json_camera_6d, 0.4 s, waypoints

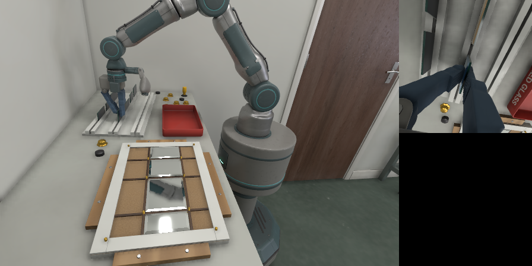R -324 -84 847, -8 88 47, 99 4 11, 4. Base. Camera 405, 8 -88 -48
{"arm": {"position": [-0.324, -0.084, 0.847], "rotation": [-0.078, -0.479, 0.874, 0.993, 0.036, 0.109], "gripper": 0.004}, "base": [0.000, 0.000, 0.000]}

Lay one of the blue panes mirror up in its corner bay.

{"arm": {"position": [-0.318, -0.124, 0.821], "rotation": [-0.078, -0.479, 0.874, 0.993, 0.035, 0.108], "gripper": 0.000}, "base": [0.000, 0.000, 0.000]}
